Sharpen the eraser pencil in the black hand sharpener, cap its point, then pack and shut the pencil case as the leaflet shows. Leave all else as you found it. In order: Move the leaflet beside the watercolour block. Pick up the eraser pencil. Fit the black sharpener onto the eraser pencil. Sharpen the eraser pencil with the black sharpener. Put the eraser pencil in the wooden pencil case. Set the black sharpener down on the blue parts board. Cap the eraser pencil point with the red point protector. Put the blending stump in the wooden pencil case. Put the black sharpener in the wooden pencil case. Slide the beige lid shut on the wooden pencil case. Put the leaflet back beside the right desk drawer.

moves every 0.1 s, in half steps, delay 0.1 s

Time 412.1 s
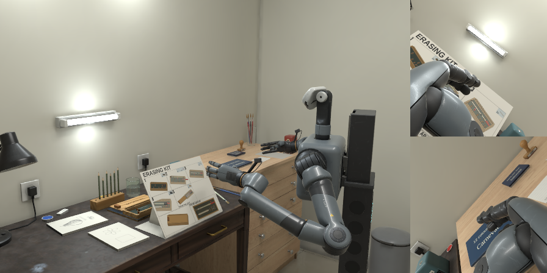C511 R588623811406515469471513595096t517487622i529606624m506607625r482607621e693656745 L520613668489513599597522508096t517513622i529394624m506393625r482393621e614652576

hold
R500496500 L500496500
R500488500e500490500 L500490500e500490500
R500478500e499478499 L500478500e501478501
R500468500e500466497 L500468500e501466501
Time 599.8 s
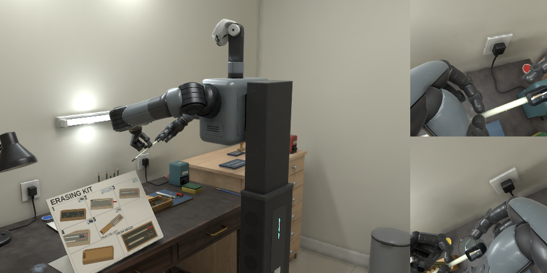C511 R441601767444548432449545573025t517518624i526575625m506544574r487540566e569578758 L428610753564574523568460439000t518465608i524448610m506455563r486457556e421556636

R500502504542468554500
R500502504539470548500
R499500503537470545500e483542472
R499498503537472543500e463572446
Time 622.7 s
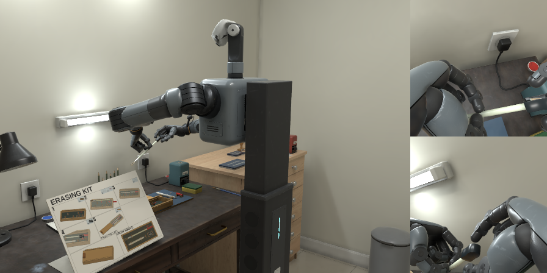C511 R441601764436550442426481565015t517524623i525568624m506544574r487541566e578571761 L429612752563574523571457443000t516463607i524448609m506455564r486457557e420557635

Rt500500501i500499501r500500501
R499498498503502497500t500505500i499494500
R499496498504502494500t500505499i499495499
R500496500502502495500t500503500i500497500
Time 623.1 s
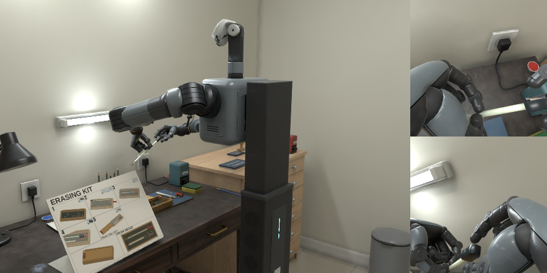C511 R441601764436552443427482566014t517525624i525567625m506544575r487540567e578572760 L429612752563574523571457443000t516463607i524448609m506455564r486457557e420557635

Rt500504500i500495500
hold
Rt500504500i499494500
Rt500504500i500494500
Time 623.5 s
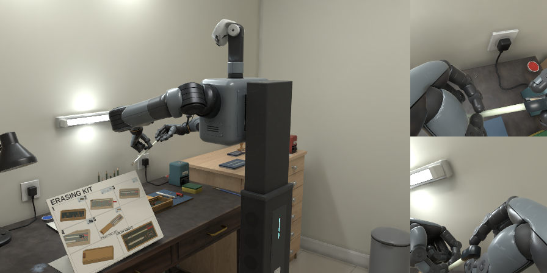C511 R441601764437553444427483566007t517529624i525562625m506544575r487540567e578574759 L429611752563574523571457443000t516463607i524448609m506455564r486457557e420557635

Rt500504500i500494500
Rt500505500i500494500
Rt500505500i500494500
Rt500501500
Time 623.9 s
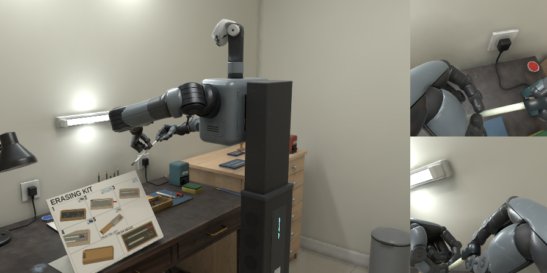C511 R441601764437553444427483566000t517534624i524555626m506544575r487540567e578574759 L429611752563574523571457443000t516463607i524448609m506455564r486457557e420557635

Rt501506498i500492497m500500499r500500499
Rt502513496i499487494m500500497r500500497
R499500498t503518494i499485493
R496504495500502500500t503517494i499487493m500500497r500500497
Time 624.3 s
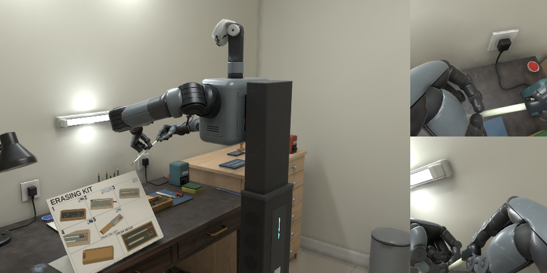C511 R441601764437553444427483566000t516534624i524552625m506544573r487541565e578573759 L429611752563574523571457443000t516463607i524448609m506455564r486457557e420557635

R494506492493506494500t504517494i499486494m500500497r500500497
R497506488471522474500m500500497r500500497e490550467
R502504490447542454500t505515495i499485494m500500497r500500497e479556463 Lt505490496i499513490
R503504492435554443500e462538480 Lt504493498i499511492m500500501
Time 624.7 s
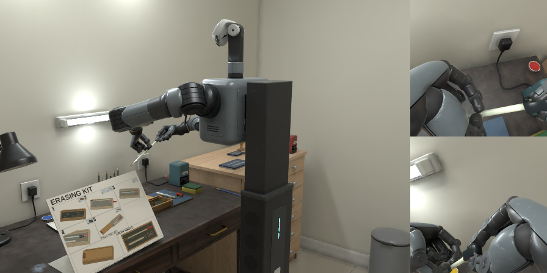C511 R441601763437553443434503575000t514536623i524552625m506544569r487541561e577579755 L428612751563574523571457444000t516462607i524448609m506455564r486457557e420557635

R499502494434556440500m500500497r500501497 Lt504496499i500508494m500500502r500501501
R498500495434554440500 Lt503498499i500505496m500500503r500501503
R498502495434554440500t507516495m500500497r500501498 Lm500501504r500501504
R497500493434554440500
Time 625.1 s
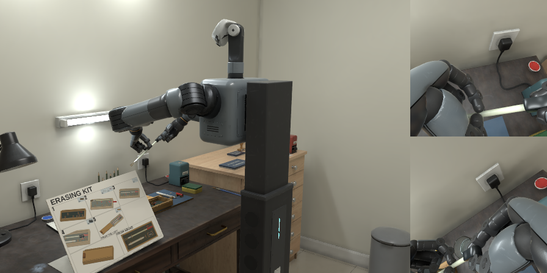C511 R441601762436552444482561577000t514535623i524551625m506544566r487542558e566584754 L428612751563574523571457444000t516463607i524448609m506456566r487458559e420557635

R497498493434552440500
R497500493434552440500m500501499r500501499e412474509 Lt503496499i500507496m500500501
R498502495437548443500
R499502494460530463500 Lt503494498i500508494
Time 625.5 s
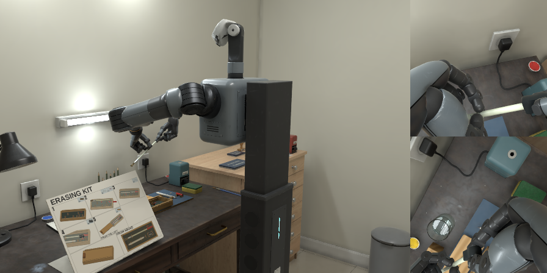C511 R441601762435552445540585534000t514535623i524551625m506544564r486542556e549580756 L428612751563574523571457444000t517464607i524448609m506456569r487458561e420557635

hold
hold
Lt503492497i499509493m500500499r500500499
hold
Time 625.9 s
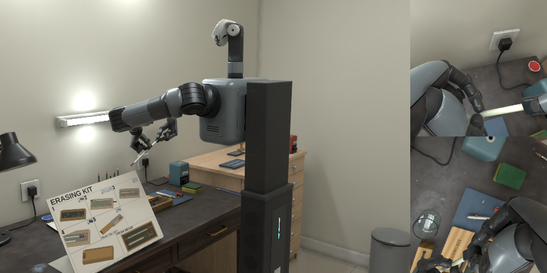C511 R441601762436553444551584520000t514535623i524551625m506545564r486543556e543579756 L429612751563574523571457444000t517464607i524448609m506456569r487458561e420557635

R498502496501496502500 Lt503491497i499510493m500500498
R499504498503494503500t506512496i499489495 Lt503491496i499511492r500500499
R500502500506496504500t502504499i500496499
R501500497507496506500t500499500i500501500 Lt503490495i499512491m500499499r500500499
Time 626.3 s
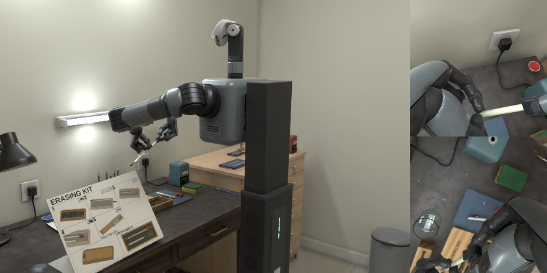C511 R441601762436553444549584523000t515535623i524551625m506545564r486543556e543579756 L428612751563574523571457444000t517463607i524448609m506456567r487458560e420557635

R501500497504496505500t500499500i500501500
R502500499503496503500t500499500i500502500 Lt504489495i499513490m500499498r500499499
R501500502503496503500t500498500i500503500
R501498502t501495500i501508500m500500502r500499502 Lt503493497i499510493
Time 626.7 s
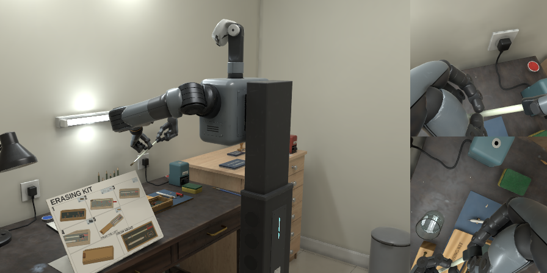C511 R442601762436553444546584528000t514532623i524553625m506545564r486543556e544579756 L429612752563574523571457443000t517463607i524448609m506455565r487458559e420557635

R503498501503496503500t502489500i502516499m500499505r500499505 Lt502496499i499507495m500501501r500501501
R503496501508494508500t502486500i502519500m500498507r500497506 Lt502497499i500505496m500501503r500501502
R503498501523480523500t501488500m500499507r500498506
R501498502543466538500t501495500m500500506r500499505 Lm500500503r500501503
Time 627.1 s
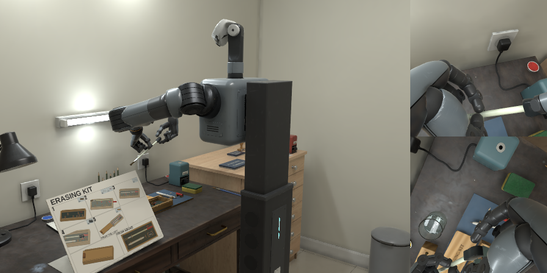C511 R442600762436553444540585534020t516520624i526571625m506543570r487540562e546579757 L429611752563574523570457443000t517464607i524448609m506456567r487459560e420557635

R501498502558454551500
R503498501566446560500r500501502
R503500501570442563500e592516485
R501500502572442564500r500500501 Lt502495498i500507495r500500499
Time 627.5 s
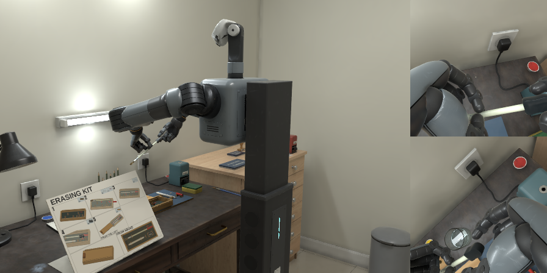C511 R442600763437553443488566574025t517517624i526575625m506543574r487540566e560583755 L429611752563574523570457443000t517464607i524448609m506456569r487459562e420557635

R501502502572442564500
R502502504567446562500e560492493 Lt502493498i499508495r500499499
R500500504553458551500
R499502503539468538500 Lt502492497i499509494m500500499r500499499
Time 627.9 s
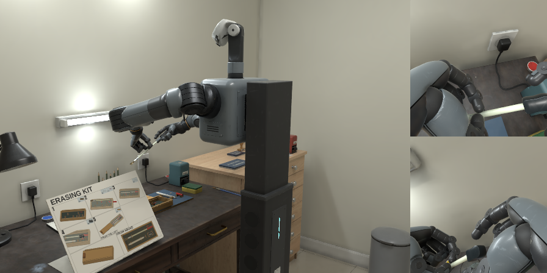C511 R442601763437554444436507577025t517517624i526575625m506543574r487540567e576583753 L429611752563574523571457443000t517464608i524448609m506456569r487459561e420557635

R498500501532472532500
R497500499531474530500 Lt502491496i499510493m500500498r500500499
R493500494527478525500
R496500502521486517500 Lt503490496i499511492r500500499
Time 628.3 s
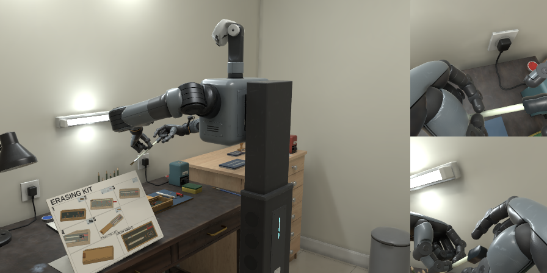C511 R441601762437553443424473559025t517517624i526575625m506543574r487540567e578572760 L429612752563574523571457443000t517464608i524448609m506456568r487458560e420557635

R503498512516490512500
R505498506514490511500 Lt503489495i499512491m500500499r500500499
R502498499512488512500
R501502497512488512500 Lt503488494i499514490m500500498r500499498
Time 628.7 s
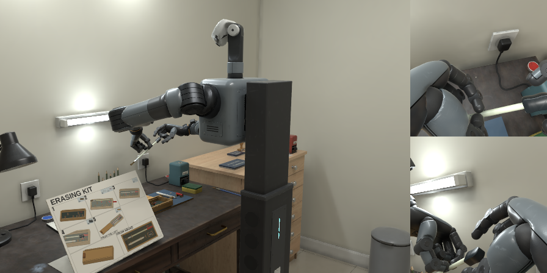C511 R441601764436553445423458548025t517517624i526575625m506543574r487540567e572552769 L429612752563574523571457443000t517463608i524448609m506456567r487458559e420557635

R499500498514488511500
R499500498514488511500 Lt503487493i499514489m500499498
R499500498512488512500
R499502498512488512500
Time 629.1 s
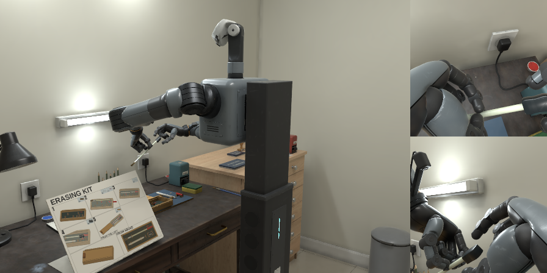C511 R442601764436553444424446536025t517517624i526575625m506543574r487540567e568550770 L429612752563574523571457443000t516463607i524448609m506455564r486457557e420557635

R498498501522482521500 Lt504490496i499512491
R496496502546464539500 Lt503493497i499510493m500500501
R496496500560450552500t500504500i500496500 Lt503496499i500507495m500501502r500501501
R497498497558450551500 L498500501t502497499i499505496m500501504r500501503
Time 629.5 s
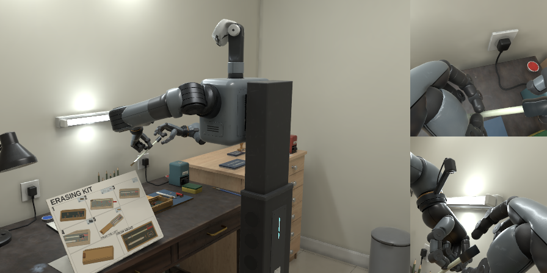C511 R441600764436554445434425504025t517517624i526575625m506543574r487540567e562551770 L429611752563574523571457443000t516463607i524448609m506455565r486457557e420557635

R497498497541462539500t500501500i500499500
R499496498522480521500t500502500i500498500 Lm500500503r500501503
R501498497t500508499i499493499m500500499r500500498
Rt500501500i500499500m500500501r500501500
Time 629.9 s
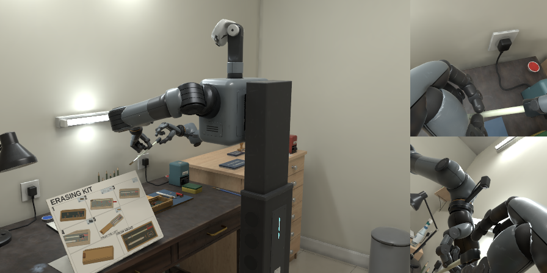C511 R440600764437553444456416469019t517521624i526571625m506543574r487540567e550555769 L429612752563574523571457443000t517464608i524448609m506456569r487459561e420557635

Rt500499500i500502500r500500501 Lt502495498i499507495
Rr500500501 Lt502494498
Li499508495
hold
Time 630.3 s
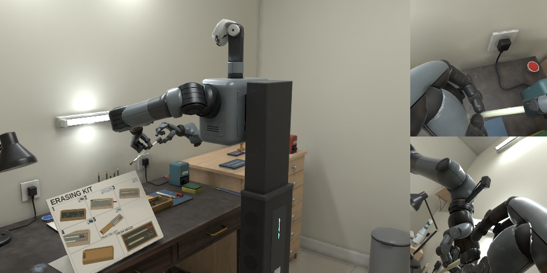C511 R440600764437553444456416470018t517522623i526571625m506543575r487540567e550555769 L429611752563574523571457443000t517464608i524448609m506456569r487459562e420557635

hold
R506506499496504511500t500505500i500497500 Lt503493497
R509514500491506519500i500496500
R506512499493504514500t500505500 Lt503492496i500509493
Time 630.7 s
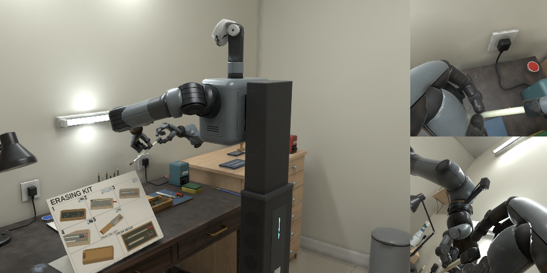C511 R441600763433549444460413472016t517524623i526569625m506543575r487540567e550556769 L429611752563574523571457443000t517464608i524449609m506456569r487459562e420557635

Rt500504500i500496500
R500500500t500503500i500496500
Rt500503500i500496500 Lt503490496i499510493m500500499r500499499
Rt500504500i500496500
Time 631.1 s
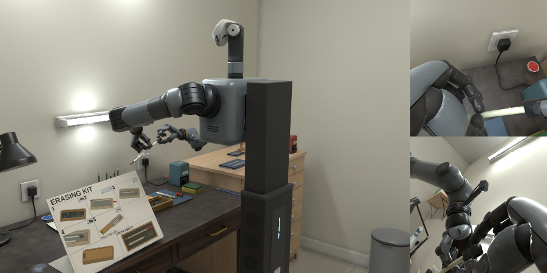C511 R441601764430545444463411474008t517529623i525564625m506543575r487540567e551560768 L429611752563574523571457443000t517464608i524449609m506456569r487459562e420557635

Rt500504500i500496500 Lt503489495i499511491
Rt500504500i500496500
Rt500504500i500496500 Lt503488495i499512491m500500499r500500499
Rt500504500i500495500
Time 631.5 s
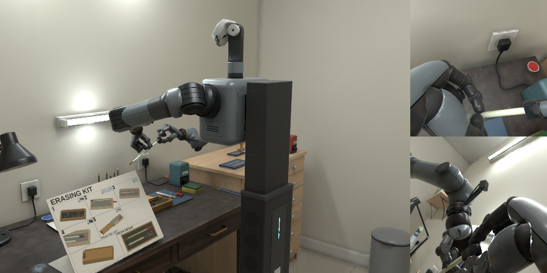C511 R441601764430545444463411474002t517533624i525560625m506543575r487540567e551560768 L429611752563574523571457443000t517463608i524449609m506456568r487458561e420557635

Rt500504500i500501500 Lt504487494i499513490m500500499r500500499
Rt500504500
Rt501503499i500495498m500500499 Lt504486493i499514489m500500499r500500499
Rt501505498i499490498m500500497r500500497
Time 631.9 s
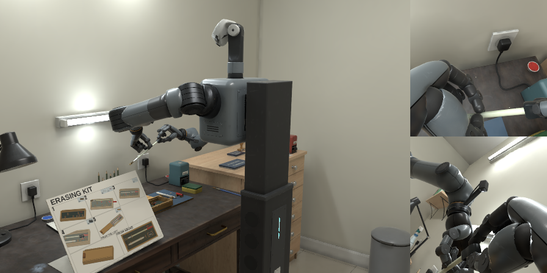C511 R441601763430545444463411474000t517537624i525560625m506543575r487540567e551560768 L429611752563574523571457443000t516463608i524449609m506456567r487458560e420557635

Ri499491498 Lt505485492i499515488m500500499
Rt501507498m500500497r500500497 Lt505484491m500500499r500500499
Rm500500497r500500497 Li499516487m500500499
Rt501508498i499493498m500500497r500500497 Lt505483490m500500499r500499499
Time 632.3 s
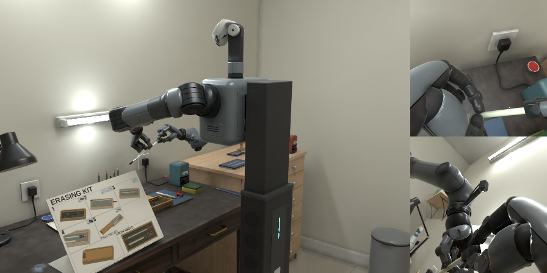C511 R441601763430545444463411474000t516537623i524557625m506544572r487540563e551560768 L429611752563574523571457443000t516463608i524449609m506456566r487458558e420557635

Rm500500497r500500497 Lt505482490i499517486
Ri499492497m500500497r500500497
R496502495500502496500t502508497i499491496m500500497 Lt506481489i499518485m500499499r500500499
R492506492497506488500m500500497r500501498
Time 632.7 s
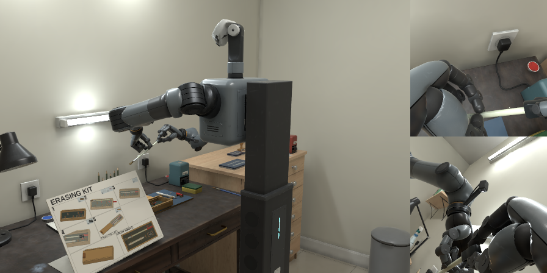C511 R441601763431545444463411474000t516538623i524557625m506544568r487540559e551560768 L429611752563574523571457443000t516463608i524449609m506456565r486457558e420557635

R496508495471524469500m500500497r500501498e533484510
R499508498443542451500t502510497i499490497m500501498
R504506498428550442500t503511497i499488496m500501498r500501499
R505504496428550442500t503513496i499487495
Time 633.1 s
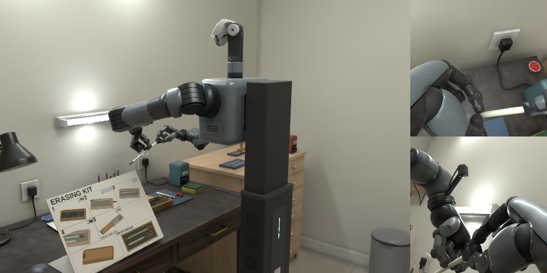C511 R440603763431548446438422510000t515538623i524557625m506544564r487542557e558557769 L428612751563574523571457444000t516463608i524448609m506455564r486458557e420557635

R504504494451534458500t504514495i499485494r500501499
R501504493473518475500
R497504497482512484500t504513496e516502497
R497506499483512486500
